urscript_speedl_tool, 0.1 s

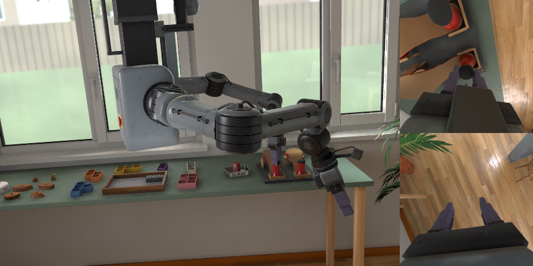R 371 469 978, 39 92 -9, -23 0 -97, 60. L 323 574 1732, 0 100 0, -52 0 -85, 35. Base. Camera 655, -2 23 97, 100 8 0

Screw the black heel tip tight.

speedl(in_tool([0.000, 0.000, 0.000, 0.00, 0.00, 0.00]), a=5) # right
rq_move(93) # right
speedl(in_tool([0.000, 0.000, 0.000, -0.01, 0.01, 2.18]), a=5) # left
rq_move(199) # left
set_base([0.000, 0.000, 0.00])
